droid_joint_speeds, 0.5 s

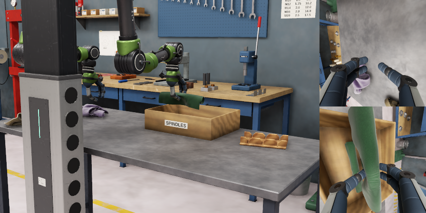R joints -4 -1 104 0 -110 4, 517 -192 170, 54 0 -84, 84 1 54, 23, tips 0 -20 145, 12 20 147, -12 20 147. L joints -5 -27 122 1 -106 5, 340 204 146, 50 0 -87, -87 0 -50, 23, tips 0 21 145, 12 -19 147, -12 -19 147. Torso joints 839. Base. Camera -1118 -1299 458, 79 59 -17, 60 -80 0

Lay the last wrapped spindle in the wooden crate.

[0.00, 0.00, 0.00, 0.00, 0.00, 0.00, 0.94, 0.000, 0.000, 0.000, 0.000, 0.000, 0.000, 0.000, 0.000, 0.000, 0.01, 0.00, 0.00, 0.00, 0.00, -0.01, 0.81, 0.000, 0.000, 0.000, 0.000, 0.000, 0.000, 0.000, 0.000, 0.000, 0.000, 0.008, -0.038, 0.000]
